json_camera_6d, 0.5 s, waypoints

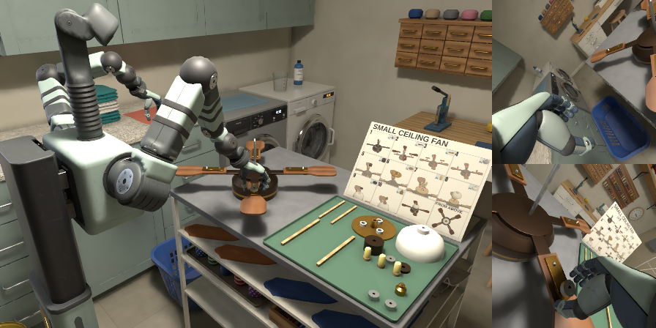R 26 78 1243, 1 91 42, 93 -16 33, 44, tips 13 11 104, 18 68 105, 3 67 105, -10 68 102. L -356 -188 1446, 2 91 42, -60 34 -72, 48, tips 13 -9 104, 17 -70 106, 4 -70 105, -10 -71 103. Base. Camera 712, -1 -91 -42
{"right": {"position": [0.026, 0.078, 1.243], "rotation": [-0.363, -0.389, 0.847, 0.932, -0.158, 0.326], "gripper": 0.044, "thumb": [0.013, 0.011, 0.104], "index": [0.018, 0.068, 0.105], "middle": [0.003, 0.067, 0.105], "ring": [-0.010, 0.068, 0.102]}, "left": {"position": [-0.356, -0.188, 1.446], "rotation": [0.800, 0.239, -0.550, -0.600, 0.344, -0.722], "gripper": 0.048, "thumb": [0.013, -0.009, 0.104], "index": [0.017, -0.070, 0.106], "middle": [0.004, -0.070, 0.105], "ring": [-0.010, -0.071, 0.103]}, "base": [0.000, 0.000, 0.000]}

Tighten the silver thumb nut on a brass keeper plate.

{"right": {"position": [0.025, 0.079, 1.243], "rotation": [-0.980, -0.071, 0.184, 0.197, -0.411, 0.890], "gripper": 0.044, "thumb": [0.013, 0.011, 0.104], "index": [0.018, 0.067, 0.105], "middle": [0.004, 0.067, 0.105], "ring": [-0.010, 0.068, 0.102]}, "left": {"position": [-0.356, -0.188, 1.445], "rotation": [0.800, 0.240, -0.550, -0.600, 0.344, -0.722], "gripper": 0.048, "thumb": [0.013, -0.009, 0.104], "index": [0.018, -0.070, 0.105], "middle": [0.003, -0.070, 0.106], "ring": [-0.010, -0.071, 0.103]}, "base": [0.000, 0.000, 0.000]}
